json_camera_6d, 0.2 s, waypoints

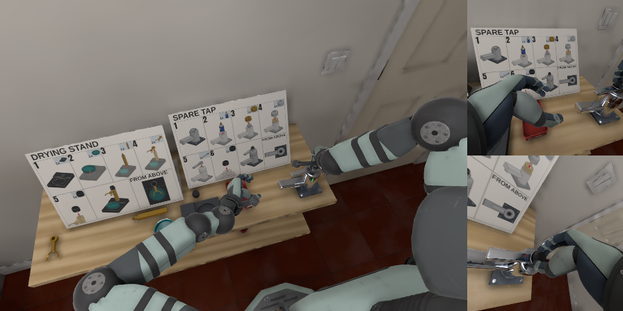R 275 34 888, 1 56 83, 29 -79 53, 17, tips 13 25 104, 20 55 106, 6 56 105, -9 36 47. L 63 102 830, 71 11 69, 40 75 -53, 50, tips 12 -8 105, 20 -71 105, 5 -71 105, -8 -34 55. Base. Camera 909, -3 -56 -83
{"right": {"position": [0.275, 0.034, 0.888], "rotation": [-0.957, -0.232, 0.172, 0.289, -0.794, 0.534], "gripper": 0.017, "thumb": [0.013, 0.025, 0.104], "index": [0.020, 0.055, 0.106], "middle": [0.006, 0.056, 0.105], "ring": [-0.009, 0.036, 0.047]}, "left": {"position": [0.063, 0.102, 0.830], "rotation": [0.575, -0.652, -0.493, 0.398, 0.750, -0.528], "gripper": 0.050, "thumb": [0.012, -0.008, 0.105], "index": [0.020, -0.071, 0.105], "middle": [0.005, -0.071, 0.105], "ring": [-0.008, -0.034, 0.055]}, "base": [0.000, 0.000, 0.000]}

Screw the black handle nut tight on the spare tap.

{"right": {"position": [0.276, 0.034, 0.889], "rotation": [-0.719, -0.574, 0.393, 0.695, -0.599, 0.397], "gripper": 0.003, "thumb": [0.015, 0.037, 0.101], "index": [0.019, 0.048, 0.103], "middle": [0.005, 0.049, 0.102], "ring": [-0.009, 0.035, 0.048]}, "left": {"position": [0.063, 0.102, 0.830], "rotation": [0.576, -0.652, -0.493, 0.398, 0.751, -0.528], "gripper": 0.051, "thumb": [0.012, -0.009, 0.105], "index": [0.020, -0.070, 0.105], "middle": [0.005, -0.071, 0.105], "ring": [-0.008, -0.034, 0.055]}, "base": [0.000, 0.000, 0.000]}
